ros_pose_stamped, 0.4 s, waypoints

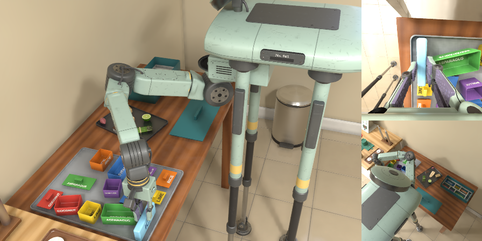R 304 503 63, 1 0 -100, 100 4 1, 22. Base. Camera -110 1132 961, 32 -74 -60, -93 -36 -5
pose: {position: {x: 0.3036, y: 0.5034, z: 0.0633}, orientation: {x: 0.692, y: 0.721, z: 0.003, w: 0.001}}
gripper: {position: 0.0217}
base: {forward: 0.0000, left: 0.0000, turn_left: 0.000}

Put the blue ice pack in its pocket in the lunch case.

pose: {position: {x: 0.3072, y: 0.4981, z: 0.0941}, orientation: {x: 0.700, y: 0.714, z: 0.003, w: 0.002}}
gripper: {position: 0.0159}
base: {forward: -0.0001, left: 0.0001, turn_left: 0.000}
